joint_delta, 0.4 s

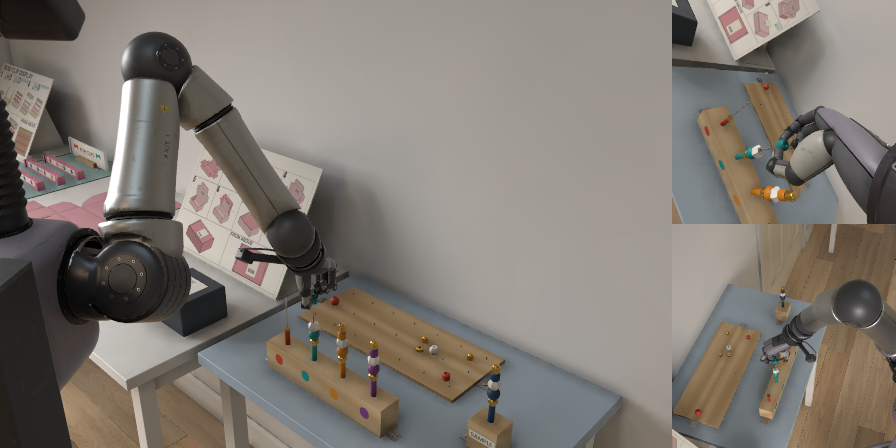R joints 149 -8 -43 142 -58 41 50, 357 -316 161, 0 -1 -100, 97 -23 1, 4, tips 14 25 91, 15 48 92, 5 36 60, -8 34 53. Torso joints 786. Base. Camera -625 -527 764, 90 16 -41, 17 -99 -1

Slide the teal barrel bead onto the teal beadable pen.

R486506504501522516484497t500502499i500499499m500500500r500500500
